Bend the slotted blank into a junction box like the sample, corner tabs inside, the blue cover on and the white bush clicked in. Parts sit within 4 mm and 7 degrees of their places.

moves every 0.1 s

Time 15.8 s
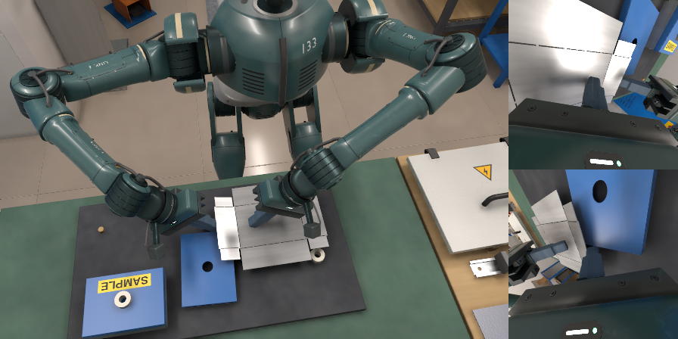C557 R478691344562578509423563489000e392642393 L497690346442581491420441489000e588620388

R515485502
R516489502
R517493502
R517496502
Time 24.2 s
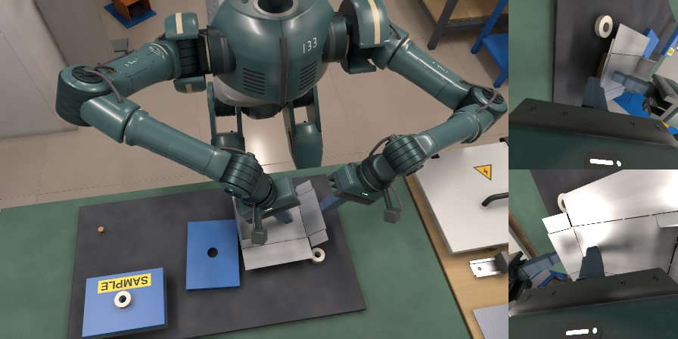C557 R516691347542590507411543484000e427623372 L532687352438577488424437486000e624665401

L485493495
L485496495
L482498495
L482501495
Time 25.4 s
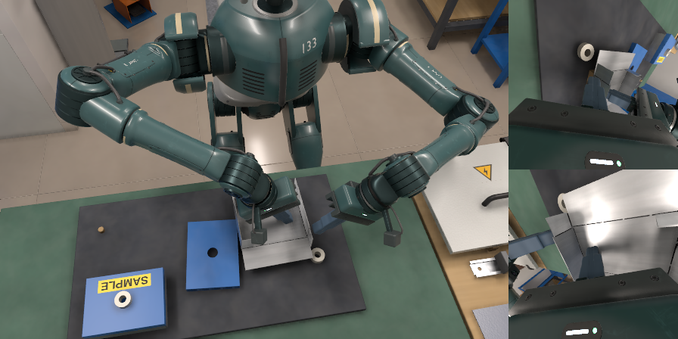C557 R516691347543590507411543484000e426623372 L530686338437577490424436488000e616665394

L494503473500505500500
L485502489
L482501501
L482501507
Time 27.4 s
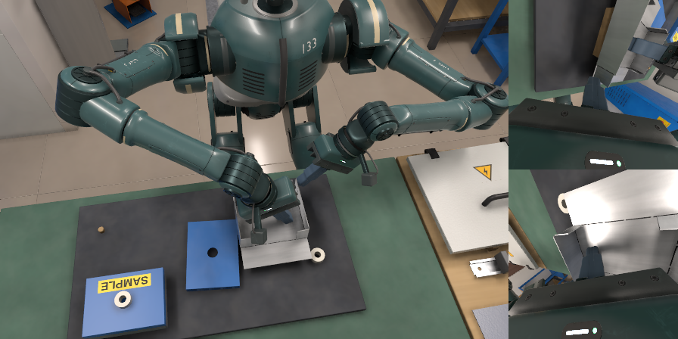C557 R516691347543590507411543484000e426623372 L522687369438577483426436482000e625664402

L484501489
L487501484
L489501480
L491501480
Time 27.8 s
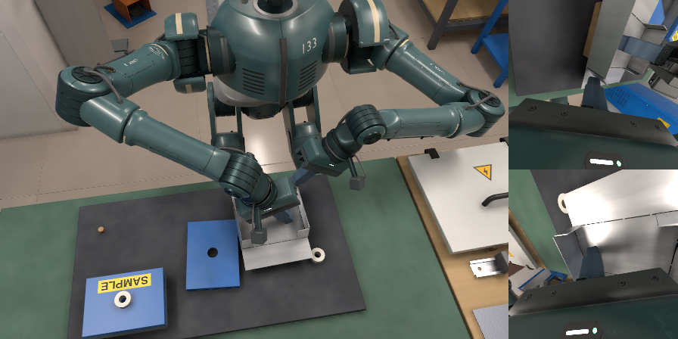C557 R516691347543590507411543484000e426623372 L518687367438577485425436481000e620664397

L494501485
R500516501 L499500491
R500510501 L503500501
R500503501 L505500509498499500500
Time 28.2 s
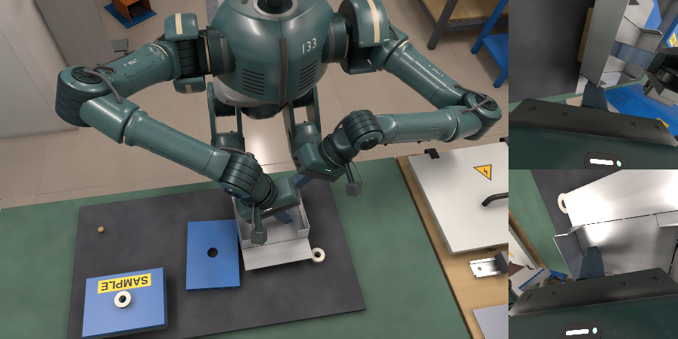C557 R516691347543590507411543484000e426623372 L516687364438577484426436481000e619664396

R499497501 L502501514494501497500
R498492502 L496501515489502494500
R493492511e492492507 L493501516486503492500
R489497520e486492510 L493501516485503492500
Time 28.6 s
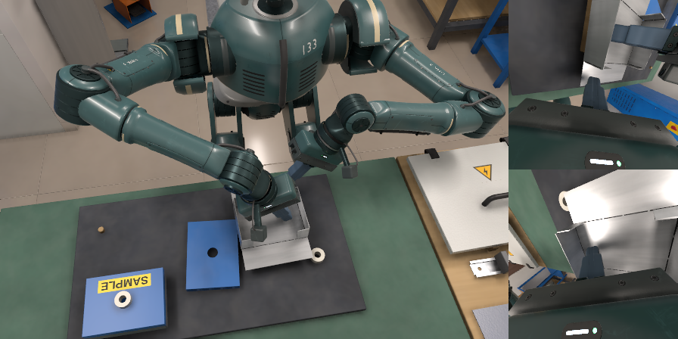C557 R515689349541591508411542484000e425622374 L515687370443578475421439491000e619661396

R490506519e488497507 L492504514485502492500
R494513510e494502502 L491507511485502493500
R498516503 L491512507484501494500
R500516501 L492515504485501496500
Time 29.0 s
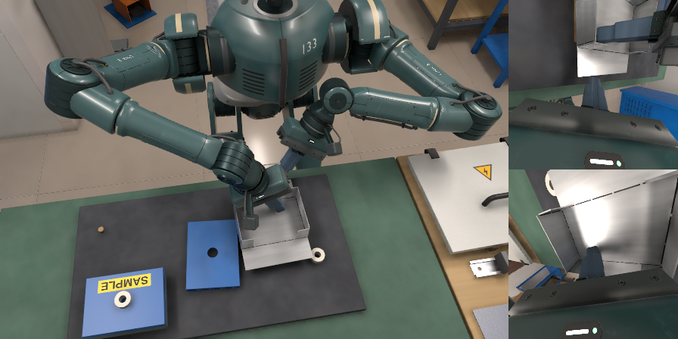C557 R512691354542590507411543484000e422621376 L512690375450576459415447506000e614659391

R500517501 L495511502490500498500
L498505500
hold
hold
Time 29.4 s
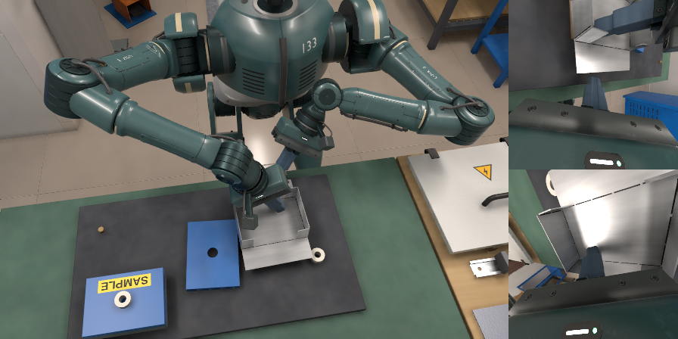C557 R512691354543590507411543484000e421622376 L510692376451573452415449511000e611661390

L501501498
hold
L501503496
L501508492
L501509489
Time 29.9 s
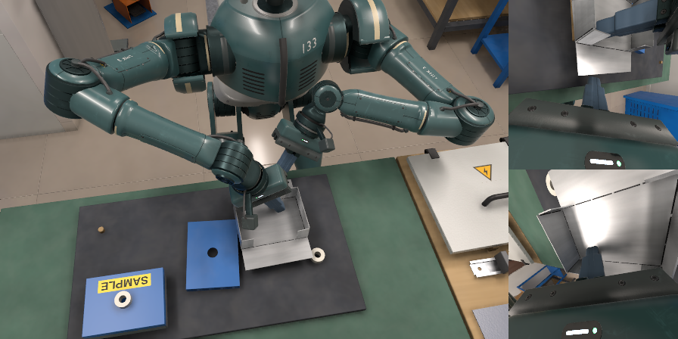C557 R512691354543590507411543484000e421622376 L510694375451573452414449511000e612661390

L501504490
L501495492
L502486493
L502480490502499501500
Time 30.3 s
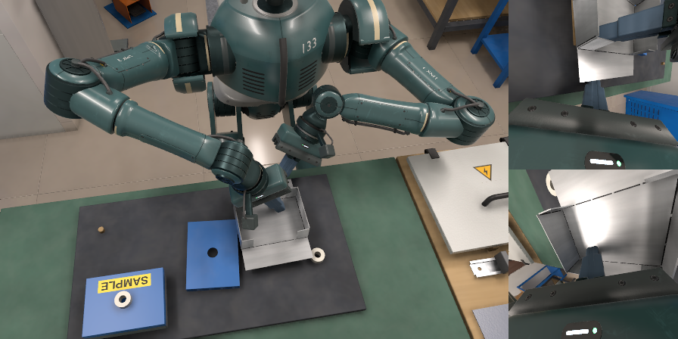C557 R512691354543590507411543484000e421622376 L510693373451574454414449511000e612661390

L503479486505498502500
L503482483508498503500
L504484480512499503500
L504487479515499504500
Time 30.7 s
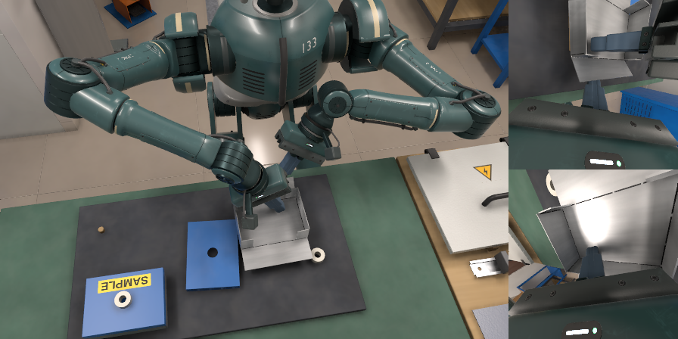C557 R512691354543590506411543484000e421622376 L511686370449578464416446504000e614657391

Re504503496 L504491478517498504500e502496501
L504495478518498504500
L504497479518499504500
L504500483515499503500
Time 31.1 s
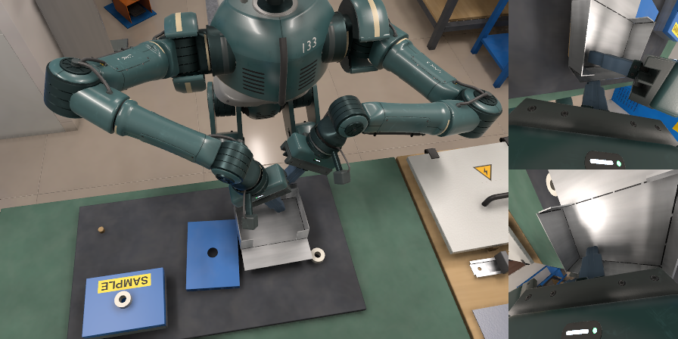C557 R512691354543590506411543484000e422622376 L512683364445582484419443489000e613657391

L503501488
R499513501501499502500 L502502494
R499506501 L502502502
R499500501501498502500 L514502508500498500500
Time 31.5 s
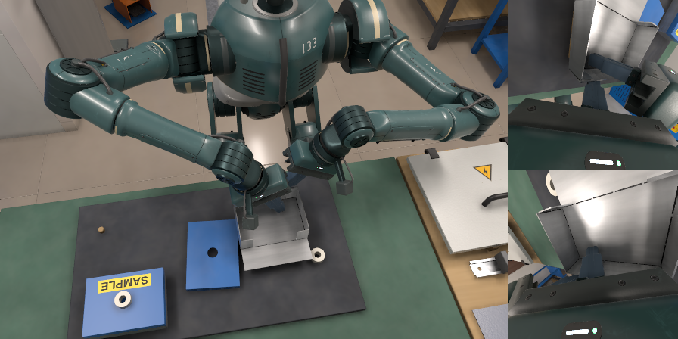C557 R513691354542590507411543484000e422622376 L513683363444582490419443485000e613658391

R499494501 L534499512
R501491493 L543498501502500501500
R505492479500500500500 L535499479507501502500
R506498470e513504491 L523501460511500502500
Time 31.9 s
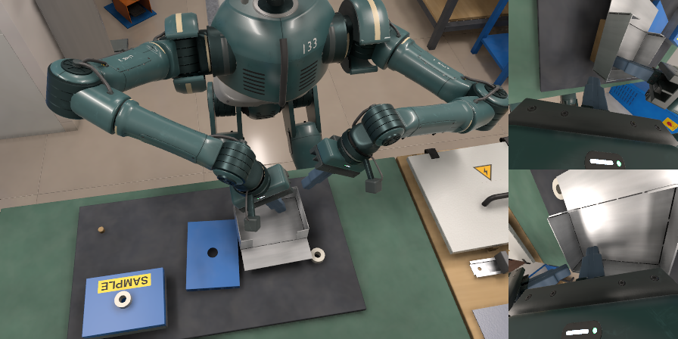C557 R513688351541591508411542482000e423622375 L527682362443582492420442482000e623660399

R505501470e514504491 L515502451512500502500
R504505477 L511502449511500502500
R504510484 L509502449511500502500
R503515490 L502505450512500502500
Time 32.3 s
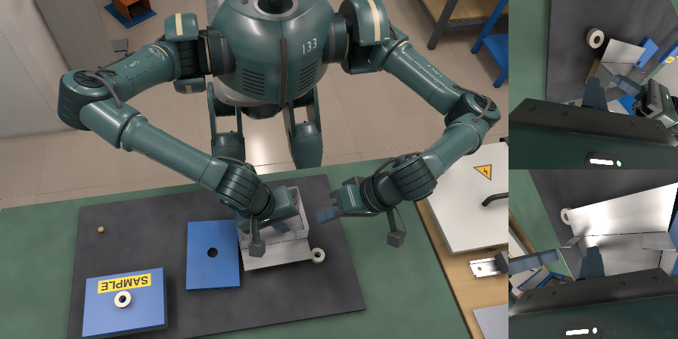C557 R515690341541591508411542483000e428624371 L532683341440580506422444472000e613661391

R501516495 L490510454513500502500
R499516499 L480514461512500502500
R499517499 L478516470510499502500
L479515475509499502500
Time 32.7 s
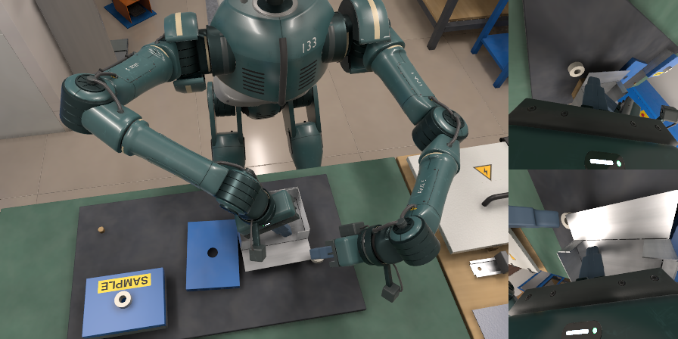C557 R515691340543590508412543482000e428626370 L526687326438575520424447463000e593660381

L480515479508500501500
L486517491
L493518504
L499511507500499500500
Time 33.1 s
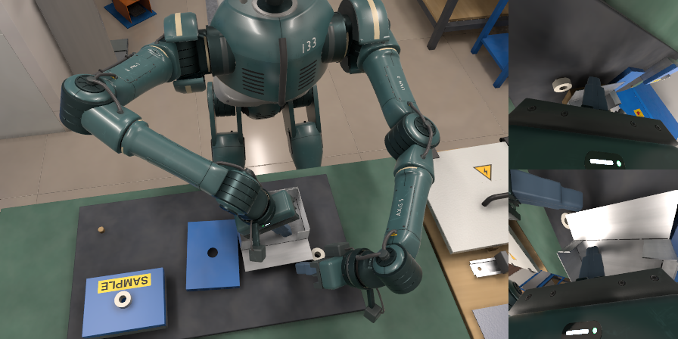C557 R515691340543590508412544482000e428626370 L520694322437573526424449460000e581661378

L498501506
L498491505
L498483507500501500500
L496478509497501500500
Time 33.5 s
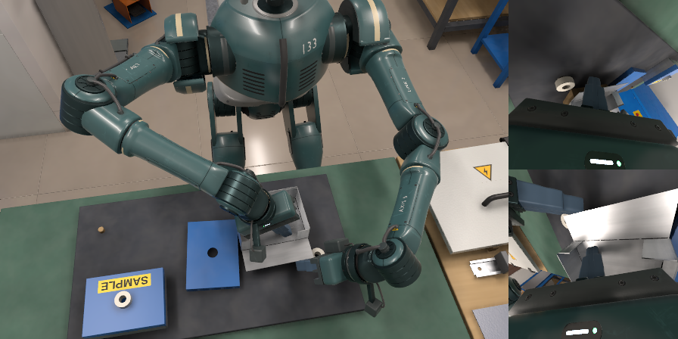C557 R515691340543590508412543482000e428626370 L521693324437574524425449458000e585662379

L495480512493502499500
L494484514489502498500
L494487515487502498500
L493490517484502497500e527494510
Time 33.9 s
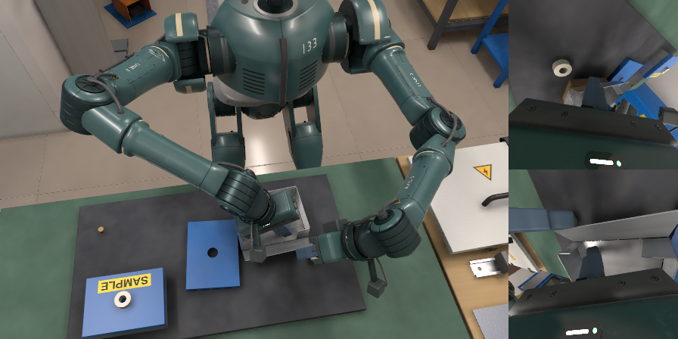C557 R515691340543590508412543482000e428626370 L520686327439578512423445467000e595660381

L493493518483502496500e526494511
L494497518483502496500e524494511
L494500516484502497500
L495501512490502498500
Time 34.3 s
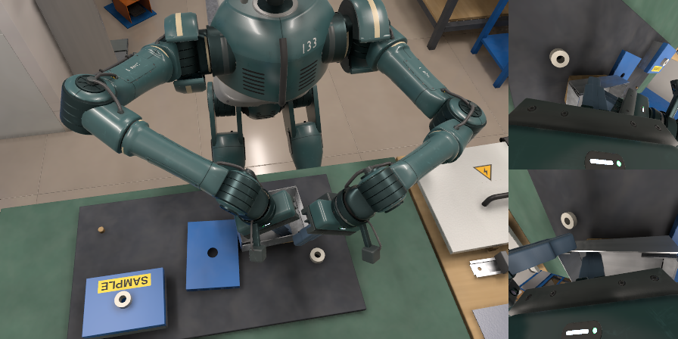C557 R515691340543590508412543482000e428626370 L519683333443582491420442482000e605657386

R499515499 L497502507
R499509499 L500502499
R499502499 L505500494502501499500
R499491499 L520487496502501495500
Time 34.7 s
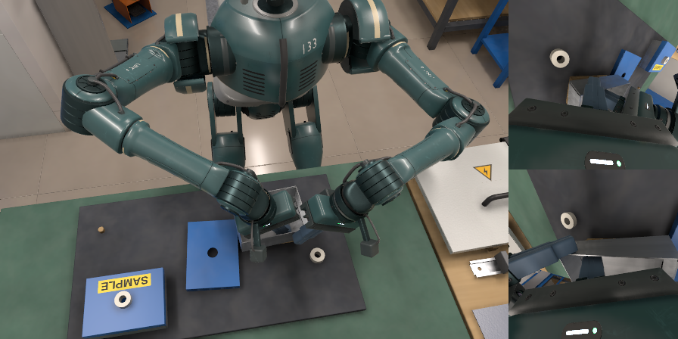C557 R515691340542590509411543482000e428626370 L519683333444582489419443484000e606657386

R498479500499500502540e501486506 L535472503502501492500
R498463501498500507540e509474509 L547472514502500489500
R494456500497501513540e517468511 L552483522503500488540
R478471490497503517540e512476510 L553492525503500488540
